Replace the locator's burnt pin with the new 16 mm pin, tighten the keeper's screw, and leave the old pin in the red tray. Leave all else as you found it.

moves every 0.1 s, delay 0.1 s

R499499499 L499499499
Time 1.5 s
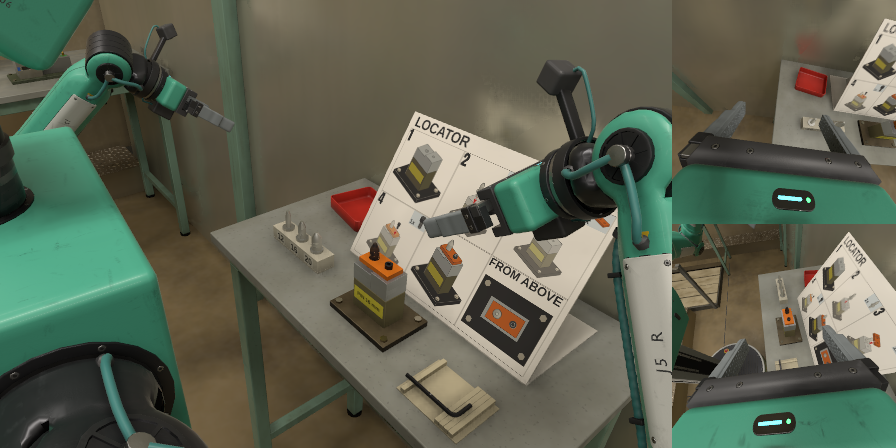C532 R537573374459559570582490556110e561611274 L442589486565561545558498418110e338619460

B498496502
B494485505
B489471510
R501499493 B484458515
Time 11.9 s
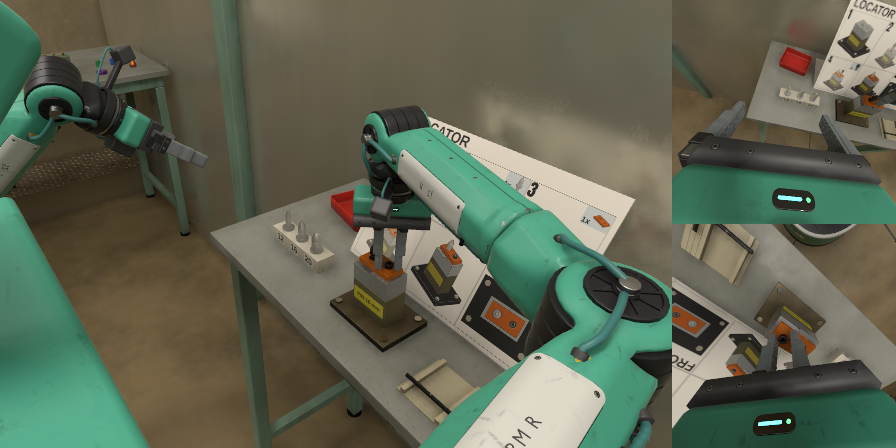C532 R519621410500600500404500529019e552575323 L437589447560561551566498425110e336619412

R500499498500556500500
R500499499500556499500
R500499499500555499500
R499499499501556500500
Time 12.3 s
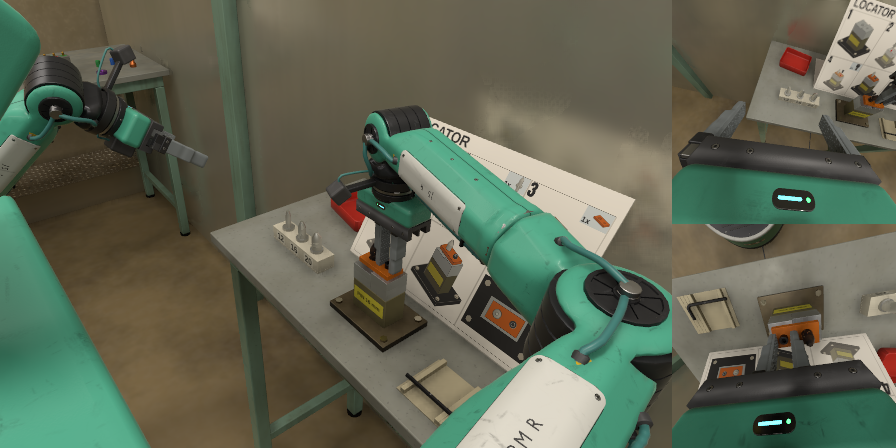C532 R519621410500600499465501594019e552575323 L437589447560561551566498425110e336619412

R500499498501556500500
R500499498500556500500
R500499498500556499500
R500499499500556499500
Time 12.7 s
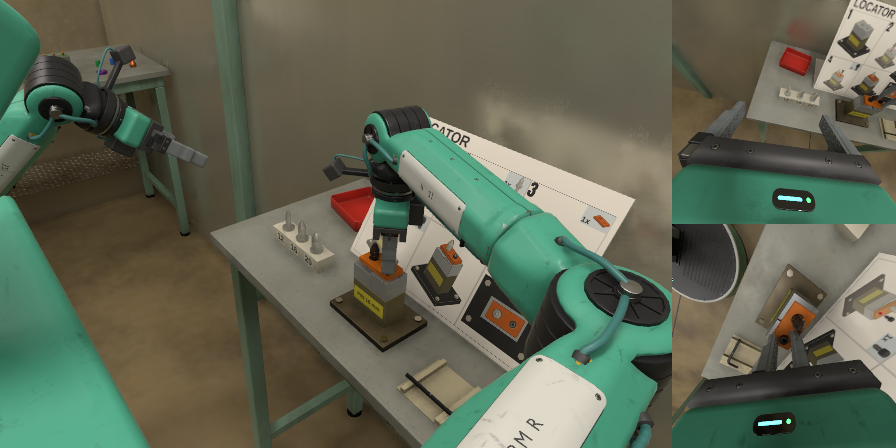C532 R519621410500600500535500594019e552575323 L437589447560561551566498425110e336619412

R500499499501556500500
R500499498501556500500
R500499498500555500500
R499498498500555500500e498504503
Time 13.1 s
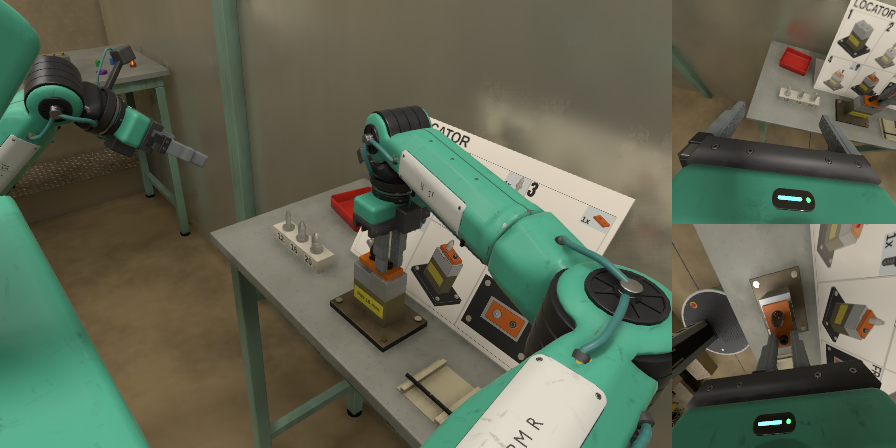C532 R519621410500600500593500538019e552575323 L437589447560561551566498425110e336619412

R499499499500555499500
R500499499500556499500
R500499499500557499500
R500499498500556500500
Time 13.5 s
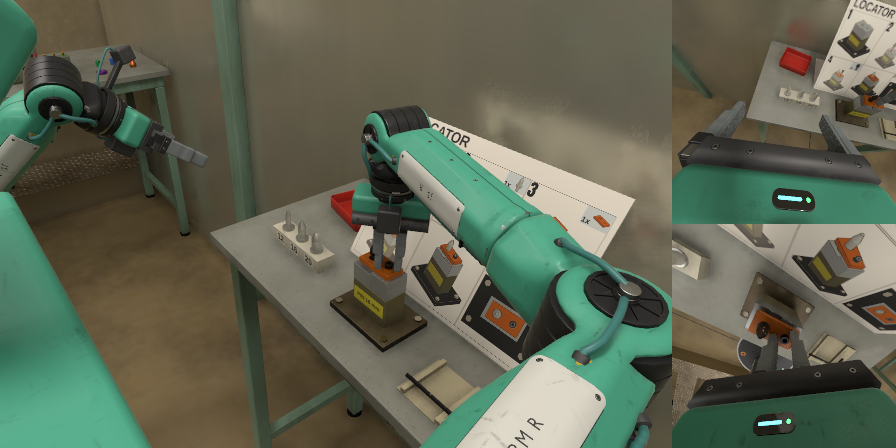C532 R519621410500600500586500449019e552576323 L437589447560561551566498425110e336619411

R500499498500555500500
R500499499501555499500
R500499499500555499500
R499499498500556500500
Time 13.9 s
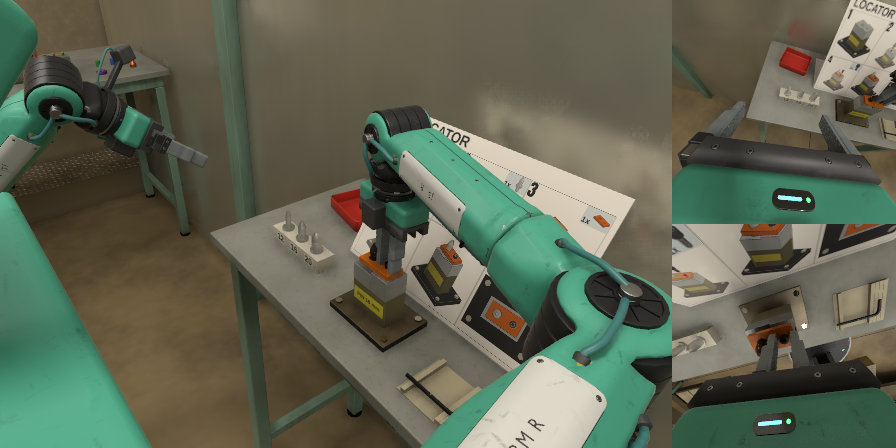C532 R519621410500600500533500406019e552576323 L437589447560561551566498425110e336619411

R500499498500556500500
R500499499500556499500
R500499499500556499500
R499499499500552500500
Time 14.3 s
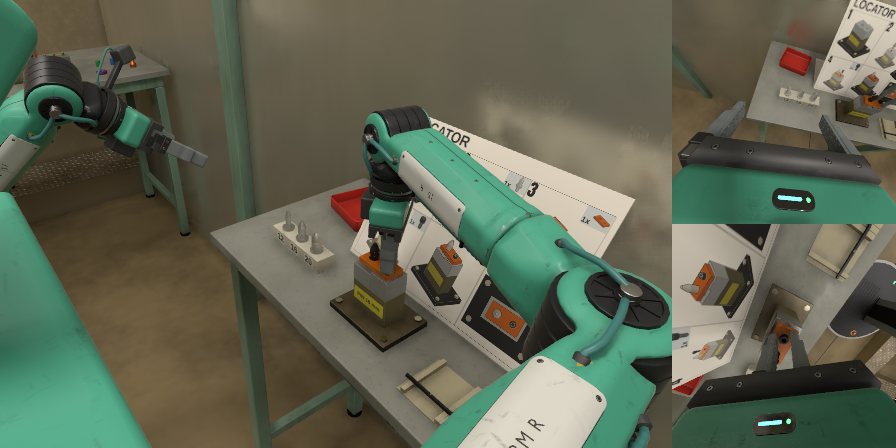C532 R519621410500600500452500412019e552576323 L437589447560561551566498425110e336619411

R500499498500532500500
R500499498500512500500
hold
R500498499501500500481
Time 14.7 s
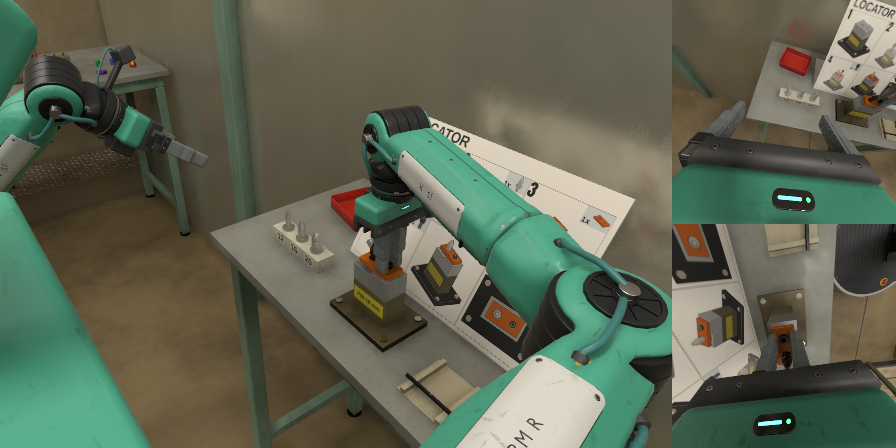C532 R519621410500600500422500437019e552576323 L437589447560561551566498425110e336619411

hold
R500499498500500500500
hold
hold
hold
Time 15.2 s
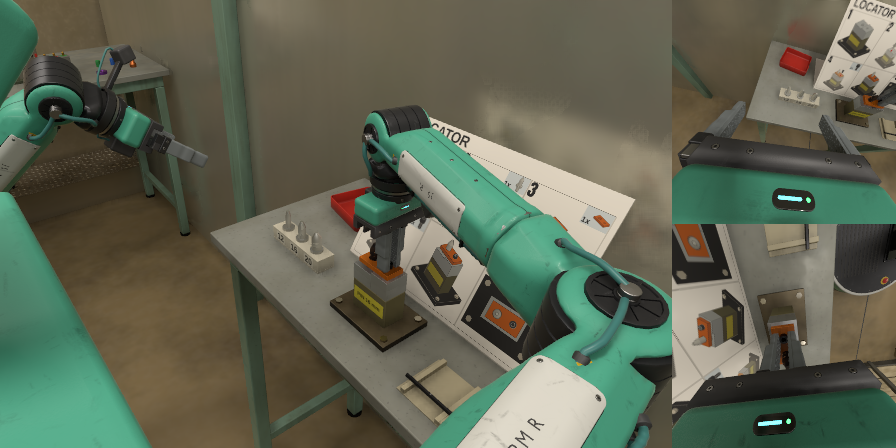C532 R519621410500600500422500437012e552576323 L437589447560561551566498425110e336619411

R500499498500477500500
R500499498500454500500
R500499498500445500500
R500499498500445500500
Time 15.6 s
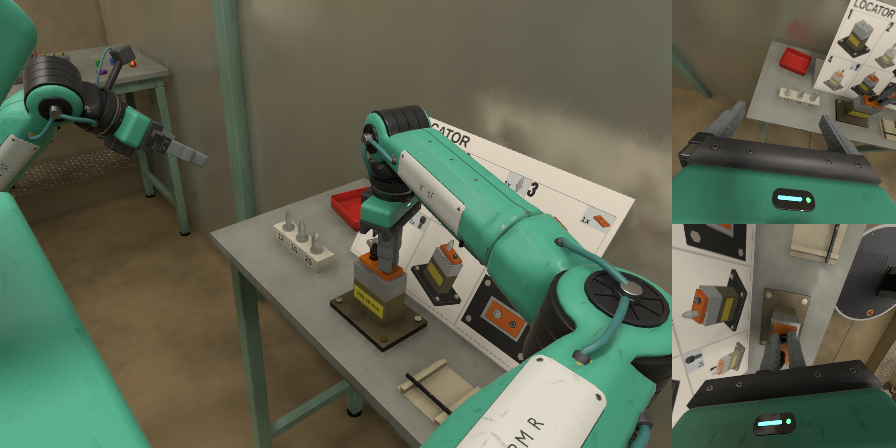C532 R519621410500600500465500406012e552576323 L437589447560561551566498425110e336619411

R500499499500445501500
R500499499500444501500
R500499499500444500500
R500499499500445500500
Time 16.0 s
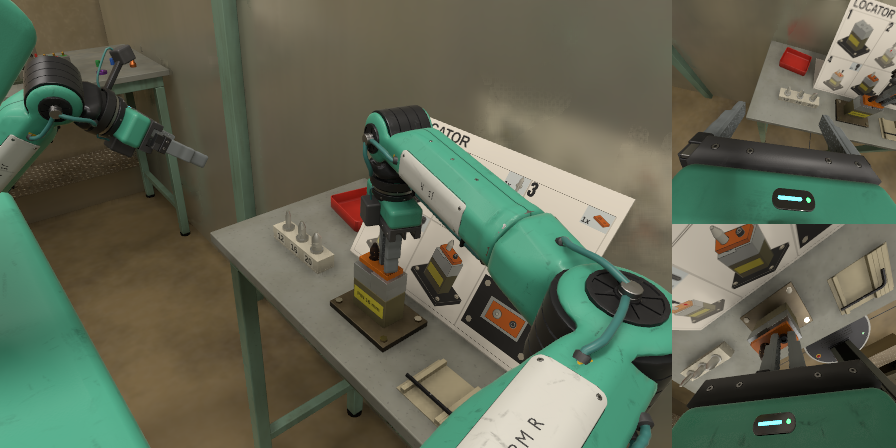C532 R519621410500600500544500410012e552575323 L437589447560561551566498425110e336619411

R500499499500444500500
R500499499500445500500
R500499499501444501500
R500499500501444501500
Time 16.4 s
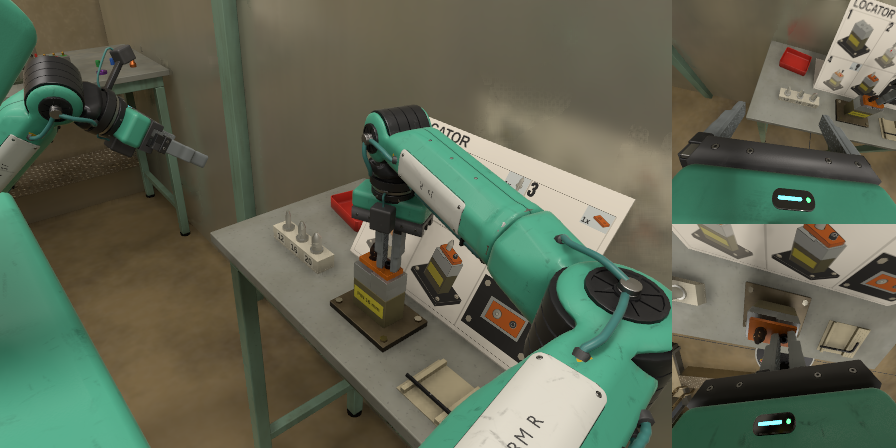C532 R519621410500600500598500480012e552575323 L437589447560561551566498425110e336619411

R499499500500443501500
R499499500500445500500
R499499500500445501500
R499499500501444501500
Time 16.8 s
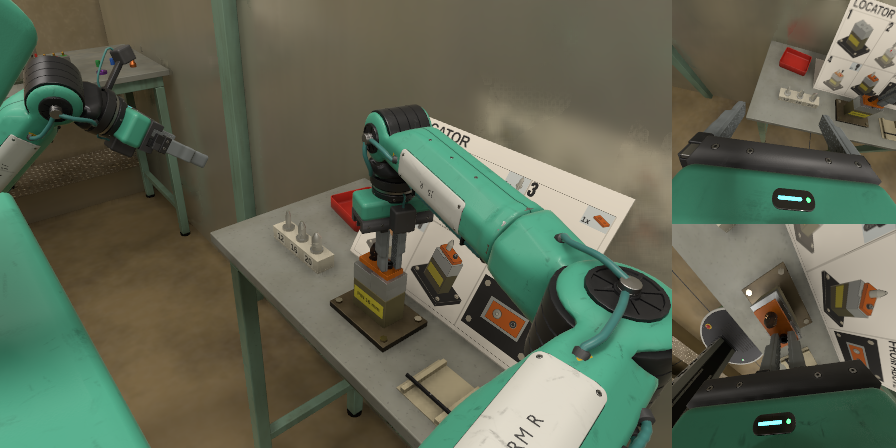C532 R519621410500600499582500558012e552574323 L437589447560561551566498425110e336619411

R499499500501443501500
R499499499501444501500
R498499499500445501500
R498499499500444501500
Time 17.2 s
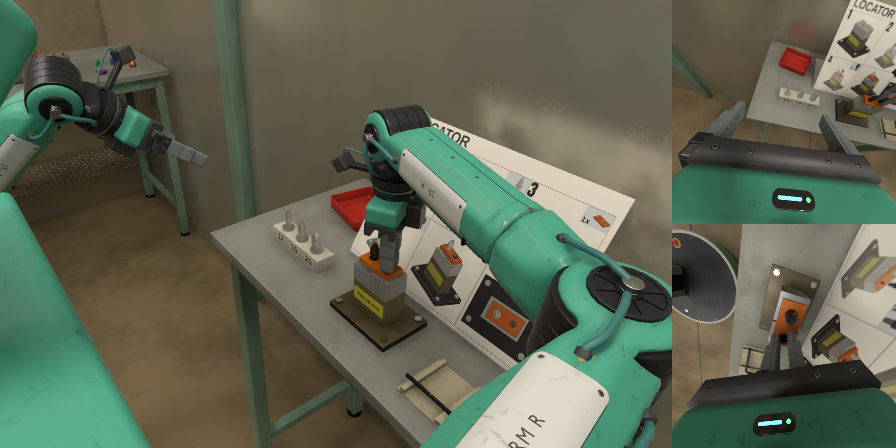C532 R519621410500600500514500599012e552574323 L437589447560562551566498425110e336619411

R498499499500444501500
R498499499500444501500
R498499499500444501500
R498499499500443501500
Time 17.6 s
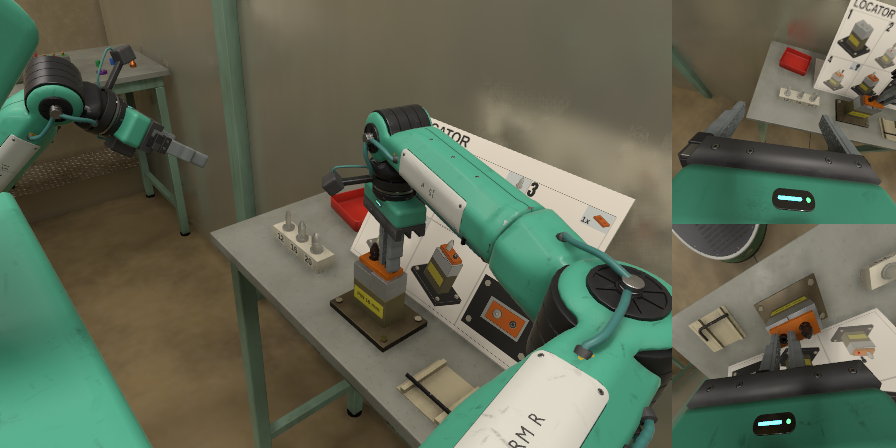C532 R519621410500600500437500578012e552574323 L437589447560561551566498425110e336619411

R498499498500444501500
R499499498500444501500
R499499498500444500500
R499499498500448500514
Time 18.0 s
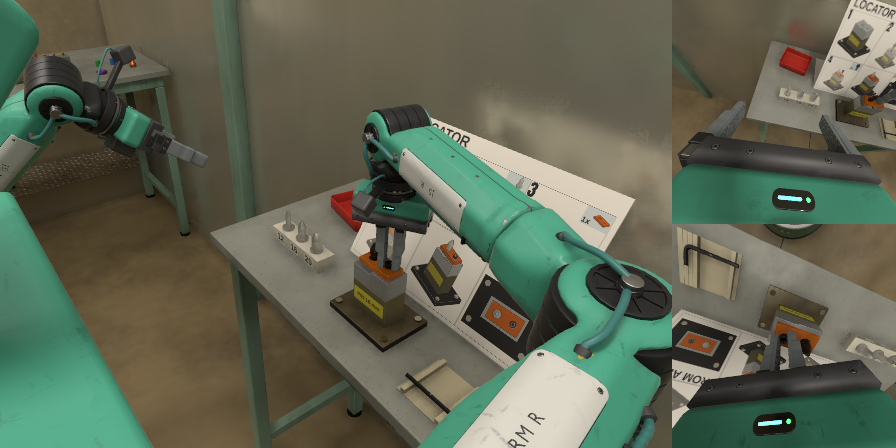C532 R519621411500600500401500517012e552574323 L437589447560561551566498425110e336619411

R499499498500467500507
R499499498500488500500
hold
R500499499500504500500
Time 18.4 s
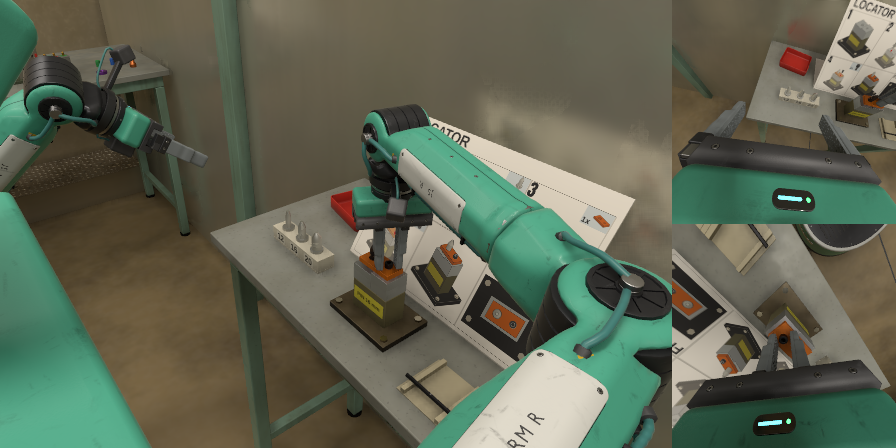C532 R519621410500600500401500488019e552574322 L437589447560561551566498425110e336619411

R500499499500523500500
R500499498500543500500
R500499498500553500500e498504503
R500499498500555500500
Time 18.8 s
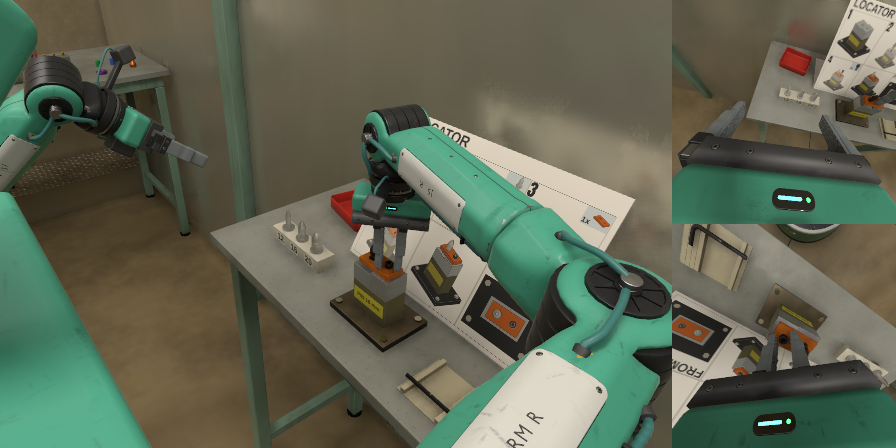C532 R519621410500600500408500538019e552574323 L437589447560561551566498425110e336618411

R500499499500556500500
R500499499500557499500
R500499499500556499500
R499499498501555499500
